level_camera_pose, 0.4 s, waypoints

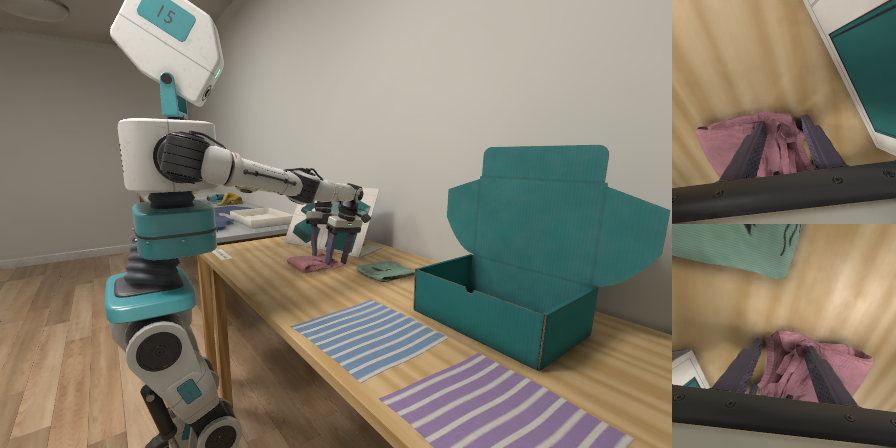R -1 384 1215, -23 97 6, -77 -14 -63, 66. L -56 384 1297, -4 97 -24, 89 14 44, 53. Base. Camera 405, 0 20 98, 100 0 0
R500596554477597506423486437066 L486596574496597476589514544053 B500500500

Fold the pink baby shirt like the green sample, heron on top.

L486596574496597477589514544053
